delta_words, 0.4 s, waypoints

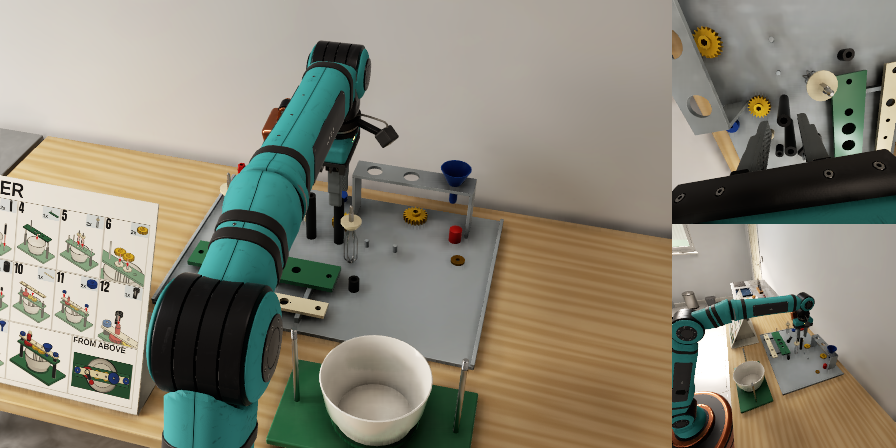R 4 824 1118, 0 100 0, -24 0 -97, 34. Base. Camera 1801, 0 62 78, 100 0 0

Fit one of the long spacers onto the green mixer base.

R right 1 down 30 near 1 ccw 1 B500500500
